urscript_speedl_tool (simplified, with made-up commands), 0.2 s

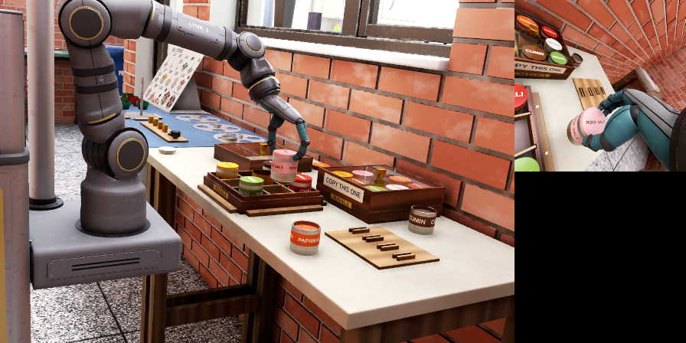R 78 229 1079, 1 100 0, 85 -1 -53, 44, tips 12 11 104, 18 68 105, 3 67 105. Base. Camera 1175, 2 25 97, 100 -9 0

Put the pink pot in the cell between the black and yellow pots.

speedl(in_tool([0.177, -0.144, -0.015, 0.02, 0.00, -0.35]), a=5)
rq_move(162)
set_thumb([0.000, 0.000, 0.000])
set_index([0.000, 0.000, 0.000])
set_middle([0.000, 0.000, 0.000])
set_base([0.000, 0.000, 0.00])
